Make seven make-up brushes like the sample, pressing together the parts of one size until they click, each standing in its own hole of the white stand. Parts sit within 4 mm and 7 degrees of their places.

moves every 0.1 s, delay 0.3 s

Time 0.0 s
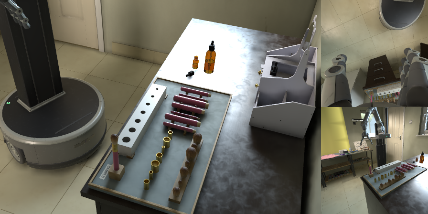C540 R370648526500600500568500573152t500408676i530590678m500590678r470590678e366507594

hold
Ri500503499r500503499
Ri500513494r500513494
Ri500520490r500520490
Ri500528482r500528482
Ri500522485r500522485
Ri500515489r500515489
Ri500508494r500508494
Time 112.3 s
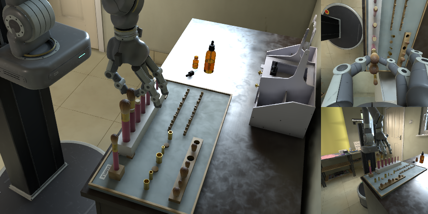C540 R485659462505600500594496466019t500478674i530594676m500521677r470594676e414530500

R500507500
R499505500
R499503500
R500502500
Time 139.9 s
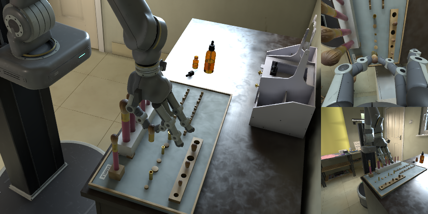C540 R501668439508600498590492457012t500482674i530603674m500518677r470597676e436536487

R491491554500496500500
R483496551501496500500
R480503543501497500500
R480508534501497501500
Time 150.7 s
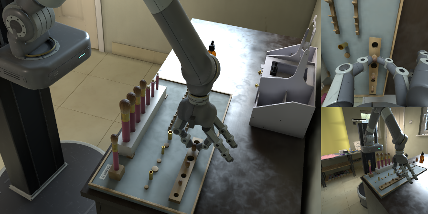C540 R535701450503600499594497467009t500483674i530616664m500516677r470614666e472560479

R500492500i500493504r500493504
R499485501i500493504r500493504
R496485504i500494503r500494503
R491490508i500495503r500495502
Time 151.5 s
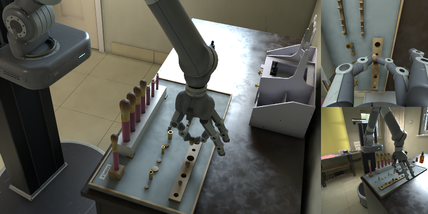C540 R532695453503600499594497467009t500483674i530600674m500516677r470598675e468555481

R480501517500500501500
R490504508
R497504503500500501500
hold
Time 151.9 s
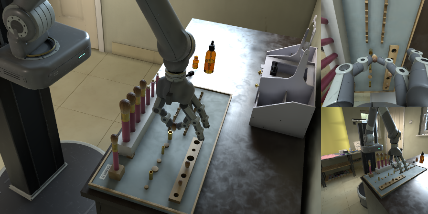C540 R518692464504600499594496467009t500483674i530596676m500516677r470595676e458546487

hold
hold
hold
R499502499500500499500
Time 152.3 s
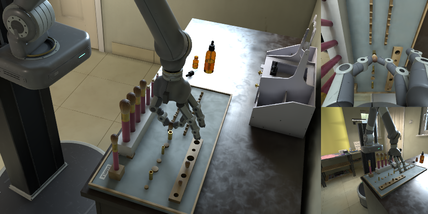C540 R516693466503600498594497467009t500483674i530595676m500516677r470595676e458546489

R499504499500500498500
R499507499500500497500
R499509499
R499507500500500499500
R499506500
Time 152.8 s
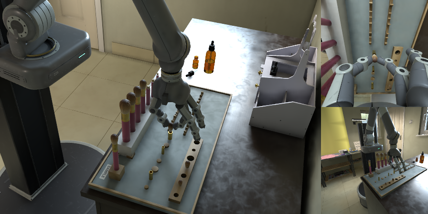C540 R516695465506600498594494467009t500483674i530595676m500516677r470595676e458546488

hold
hold
hold
R499507500
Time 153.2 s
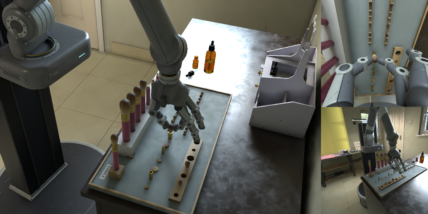C540 R516696465507600498594493467009t500484674i530595676m500517677r470595676e459546487

R499508500
R499509500
R499509500
R499509500
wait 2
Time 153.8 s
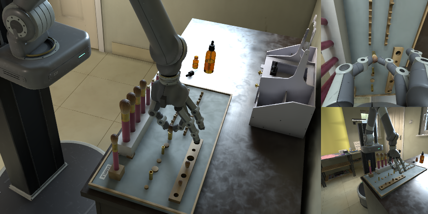C540 R516697465507600498594493467009t500484674i530595676m500517677r470595676e459547487

R499510500
R498512500
R498512500501500500500
R499512500
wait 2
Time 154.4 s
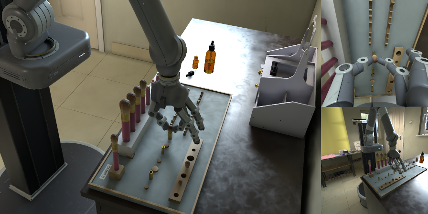C540 R516698465508600499594492467009t500484673i530594676m500517677r470595676e459547486

hold
R498503501
R499495501
R499490502
R498485504t500535479m500444459r500499500
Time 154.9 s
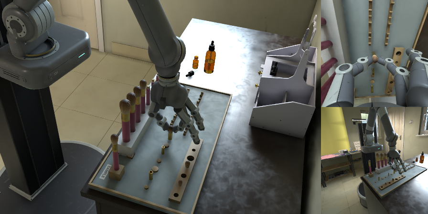C540 R516697465508600499594492467009t500484673i530594676m500517677r470595676e459547486

R497478508t500531483i500495502m500449466r500495502
R497468513t500527487i500491503m500455473r500491503
R495460519t500522490i500491503m500462479r500492503
R493457524t500519492i500497501m500466483r500497501
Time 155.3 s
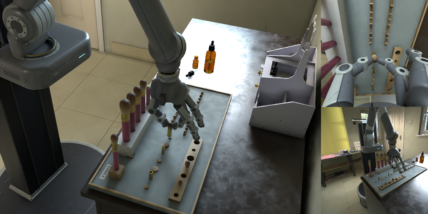C540 R515692466507600499594493467009t500484674i530594676m500517677r470594676e454543489

R487459528t500524489i500503499m500461478r500503499
R482463531t500528486i500506498m500455473r500506498
R476471534t500532482i500506498m500451467r500506498
R472479535500500500500t500536479m500446462
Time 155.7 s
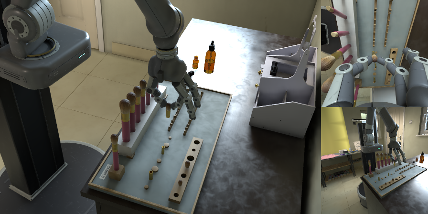C540 R513677474508600499594492467010t500483674i530586679m500516678r470587679e442537495

R474489530t500539476i500503499m500443456
R479497523r500502499
R487503514t500538476
R494505506t500534480i500499500m500447463r500499500
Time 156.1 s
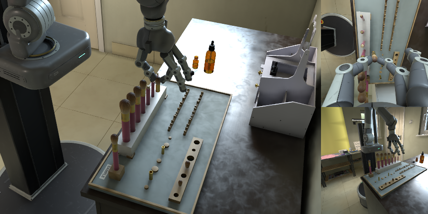C540 R502663491509600498594491467009t500483674i530593677m500516678r470593677e419530503

R498503502t500530484i500493503m500453470r500493503
Rt500525487i500491503m500459476r500491503
Rt500520491i500493503m500466482r500493503
Rt500517492i500501500m500469485r500501500
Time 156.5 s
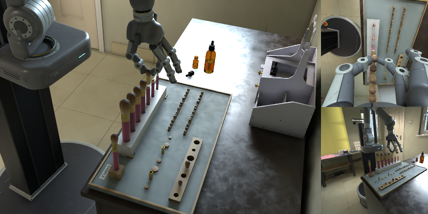C540 R497664496508600498594492467009t500484674i530594677m500516678r470594676e417530504

Ri500505498r500505498
hold
Rt500519492i500505498m500470485r500505498
hold
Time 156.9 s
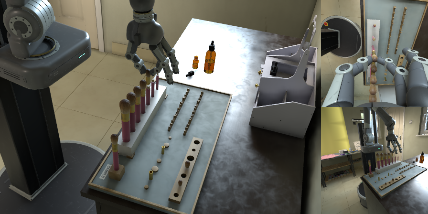C540 R497664496508600499594492467010t500483675i530588679m500516678r470588679e417530504

R500501500
R500502500
R500503500
R500505499499500500500
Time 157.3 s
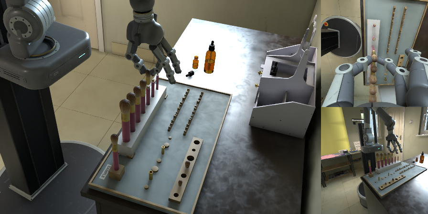C540 R497664496508600499594492467010t500482675i530593677m500516678r470593677e417530504

R500506499
R501505500
R500504500
hold
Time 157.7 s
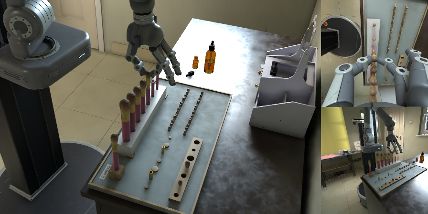C540 R497666496508600498594492467010t500482675i530593677m500516678r470593677e418530503

hold
hold
R500501500
R500502500
R500503500
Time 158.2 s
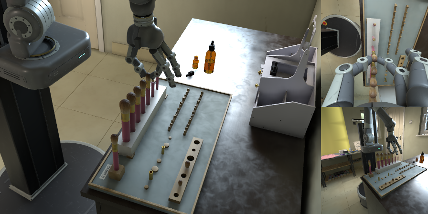C540 R497667496508600498594492467010t500482675i530593677m500516678r470593677e420530503

R500504500
R500504500
R500503500t500521490i500501499m500467483r500501499
Rt500525487m500461478
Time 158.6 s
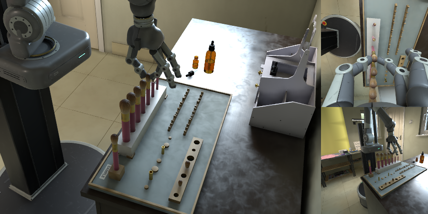C540 R497668496508600498594492467010t500482675i530593677m500516678r470593677e421530503

R499503499t500529485m500456473
Rt500532482m500451468r500501500
Rt500535479m500447462
R500503500t500539476m500443456
Rt500538476
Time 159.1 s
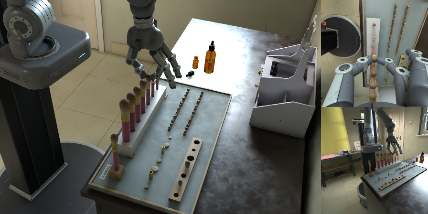C540 R497668495508600498594491467010t500483674i530594676m500516678r470595676e421530503

R500502500500500500500
R500500500
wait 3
Rt500533481m500449465
Rt500515494m500475489
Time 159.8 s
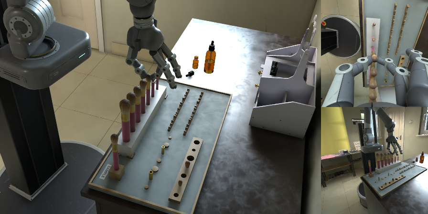C540 R497668495508600498594491467009t500484674i530594676m500516678r470595676e421530503

Rt500499500m500500501
Rt500498500m500501500
Rt500497500m500502500
Rt500497499m500503499
Rt500497500i500502499m500504500r500502499
Rt500497500m500504500
Rt500498501i500511495r500511494
R500495496t500497501i500516491m500501500r500517491
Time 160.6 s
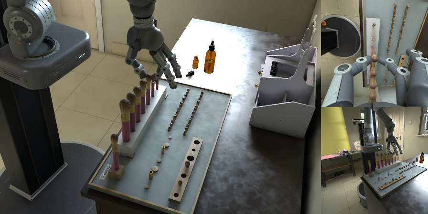C540 R497669495508600498594491467017t500480674i530594676m500520678r470595676e421530503

R499489490i500521488r500517490
R500480481500500501500t500497501i500519487r500516489
R503474473500500502500r500512490
R509483467501500502500i500506494r500510492
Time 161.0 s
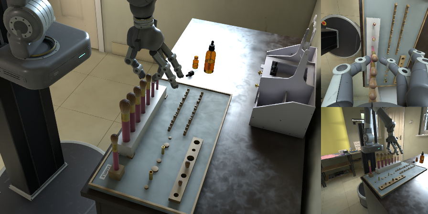C540 R497668495508600498594491467022t500477674i530603672m500523678r470604672e420530503

R516499462i500503497
R524515459500500502500i500503497
R528526459i500503497r500501499
R529531459i500503497
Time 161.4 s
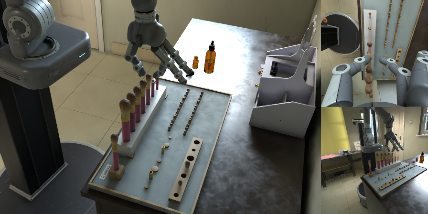C540 R498659484507600499594493467025t500475675i530619662m500523678r470621660e417530502

R527531458
R526532458500500500500i500505496
R525533457
R524534457
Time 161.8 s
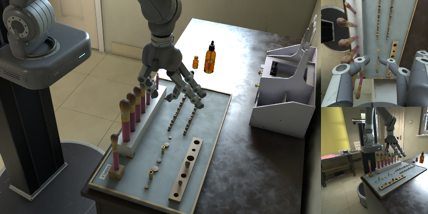C540 R511670463504600499594496467025t500475675i530616664m500523678r470624657e443537492

R523533458i500505496
R521532464499500499500i500505496
R517530472
R511523482
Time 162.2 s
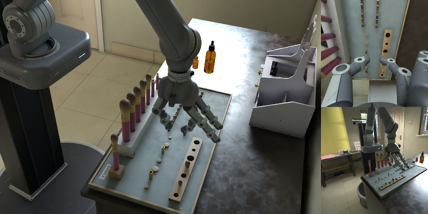C540 R522685444503600500594497467025t500475675i530620661m500523678r470624657e460550479

R505515492499500499500i500502498
R502507498
R501502500
hold
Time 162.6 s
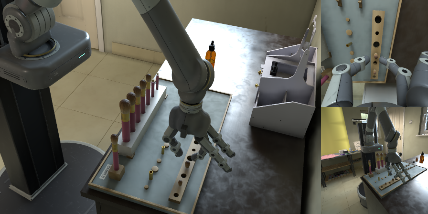C540 R528696433503600500594497467025t500475675i530623659m500523678r470624657e467558473

R500500501500500500500
hold
hold
hold
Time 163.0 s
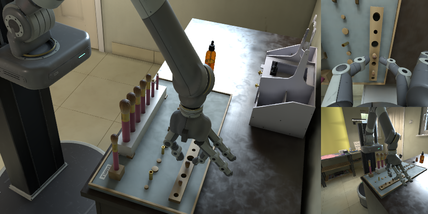C540 R529698433503600499594496467025t500475675i530623659m500523678r470624657e468559472

R500502499t500501500i500502498m500497499
R500505499t500506498i500499500m500489496r500496503
R500507500t500502500i500502498m500495499r500500501
R500507500t500508498i500499500m500487496r500495504
R500506500t500498501i500503497m500505502r500503498
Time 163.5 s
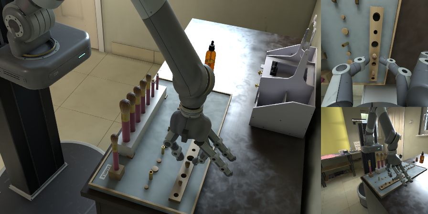C540 R529699433503600499594497467023t500475675i530622659m500522678r470624657e468559472

R500504500
R500502500t500496502i500507494m500509503
hold
hold
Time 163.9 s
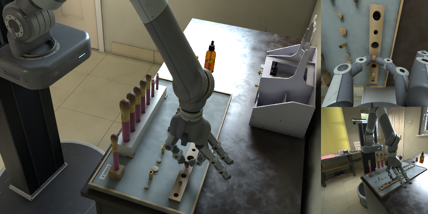C540 R529702433503600499594497467016t500478675i530617663m500518677r470624657e470561471

Rt500504500m500496500
Rt500506500m500495500
Rm500495500
Rt500505500m500495500
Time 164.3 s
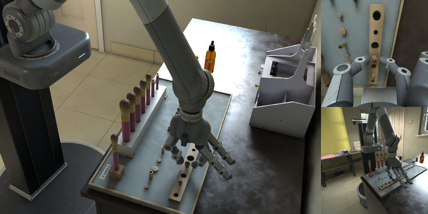C540 R529702433503600499594497467022t500476676i530623659m500522678r470625657e470561471

Rt500506500m500495500
Rt500501500m500499500
Rt500512495i500499500m500481492r500498502
Rt500523488i500496503m500464480r500494505
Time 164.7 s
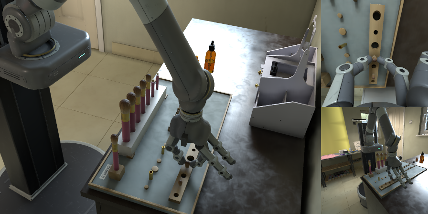C540 R529702433503600499594497467012t500481676i530623658m500517678r470625657e470561471

Rt500532481i500492506m500453468r500491508
Rt500531482i500493506m500454469r500492507
Rt500531483i500495504m500453469r500492506
Ri500497502r500492506
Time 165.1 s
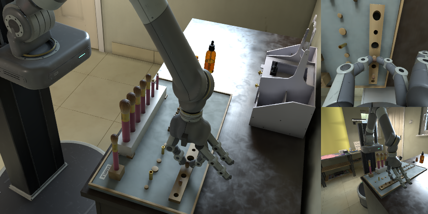C540 R529702433503600499594497467007t500484675i530618663m500515678r470621660e470561471

Rr500493505
R500499500
R500492500i500497502
R499485500
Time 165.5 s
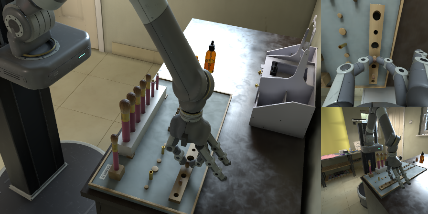C540 R529702433503600499594497467006t500485675i530609669m500515678r470609670e470561471

R496486499
R491492497
R481493493
R471491489
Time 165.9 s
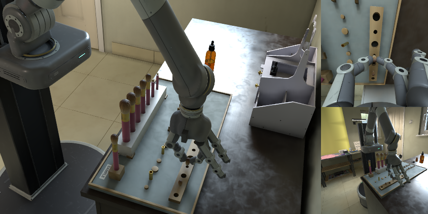C540 R528698433504600499594496467006t500485675i530607671m500515678r470606671e468559472

R460490486
R456492485
R461496486
R470500489
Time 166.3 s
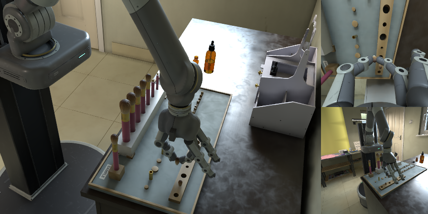C540 R518694429504600499594496467006t500485675i530606671m500515678r470606671e462555471

R482503494
R492504497
R497503499
hold
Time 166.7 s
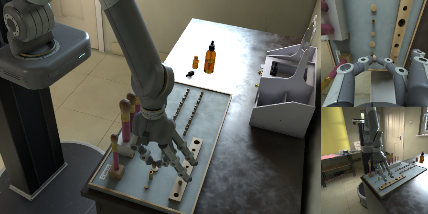C540 R503693423504600499594496467006t500485675i530606671m500515678r470606671e453549469

hold
hold
hold
R500502500499500499500
R499505500499500498500
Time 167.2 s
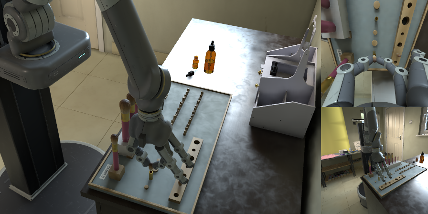C540 R501694423503600499594497467006t500485675i530606671m500515678r470606671e453549468

R499507500500500497500
R499508500500500497500
R499507500
R499506501
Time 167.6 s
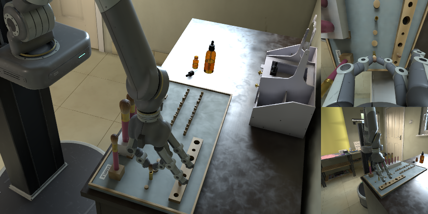C540 R501695423505600498594494467006t500485675i530606671m500515678r470606671e452549468

hold
R499505500501500500500
hold
hold
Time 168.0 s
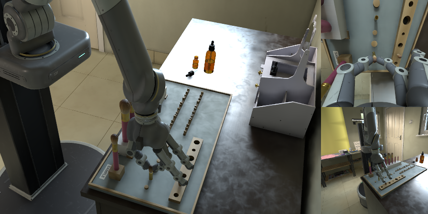C540 R501697423508600498594492467006t500485675i530606671m500515678r470606671e452550466

hold
R499506501
R499507500
R499508500
R499509501
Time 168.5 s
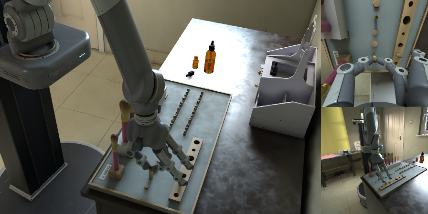C540 R501697423508600498594492467006t500485675i530606671m500515678r470606671e452550465

hold
hold
hold
R499498500
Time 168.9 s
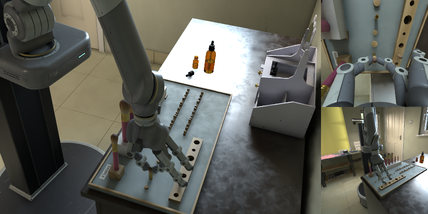C540 R501698423508600498594492467006t500485675i530606671m500515677r470606671e452550465

R499490501
R501487503
R502487507
R505483517
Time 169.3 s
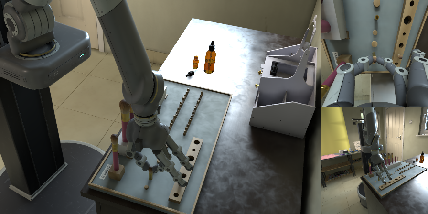C540 R501697423508600499594492467006t500485675i530606671m500515678r470606671e451549466

R509475527
R510470538
R511469545
R510470547500500501500
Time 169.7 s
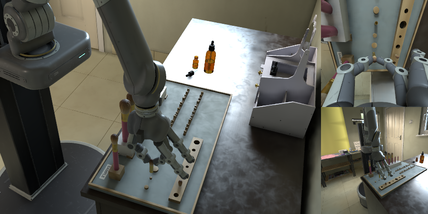C540 R502690428508600499594492467006t500485675i530606671m500515678r470606671e448544473

R508470548
R507470548
R506470548
R504472549
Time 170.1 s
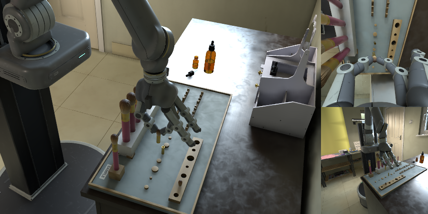C540 R506678446508600498594492467006t500485675i530606671m500515678r470606671e442539484

R502476549
R497484551
R492493552
R488500553
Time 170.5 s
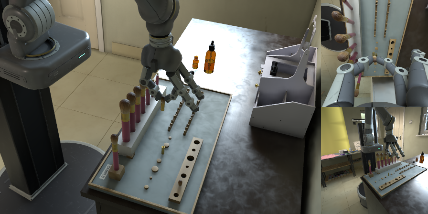C540 R509663470508600498594492467006t500485675i530606671m500515678r470606671e429532498

R485505552
R486509546
R489510536
R494510522
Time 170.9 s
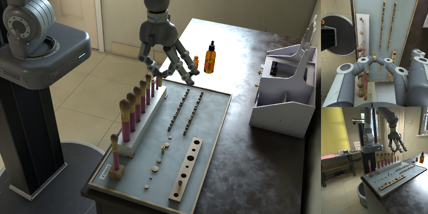C540 R506660491507600498594492467006t500485675i530606671m500515678r470606671e423531502

R497508510
hold
R500501500
hold
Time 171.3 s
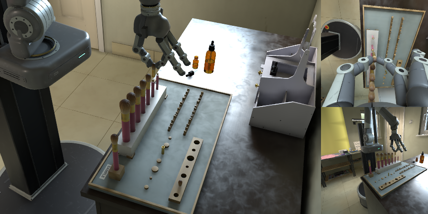C540 R501664507507600498594492467006t500485675i530606671m500515678r470606671e421530505

hold
hold
hold
R500501500
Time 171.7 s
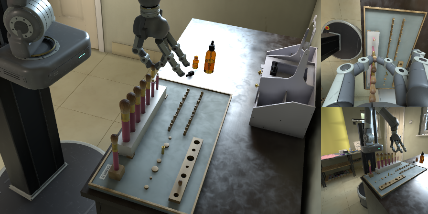C540 R501665507507600498594493467006t500485675i530606671m500515678r470606671e422531505

R500503500499500500500
R500505499
R500506499
R500506499
R500504500
hold
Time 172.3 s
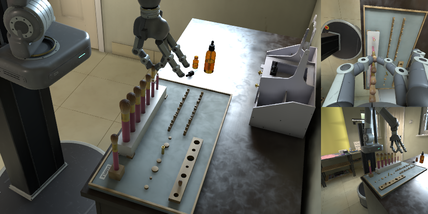C540 R501667507507600498594493467006t500485675i530606671m500515678r470606671e423531505

R500500500500500499500
hold
hold
R500501500
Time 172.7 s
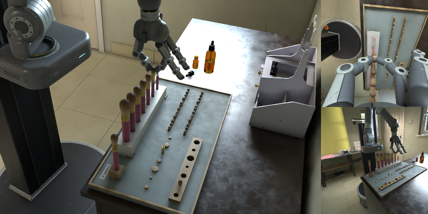C540 R501668507507600497594493467006t500485675i530606671m500515678r470606671e425531504

R500502500
R500503500
R500504500
R500504500
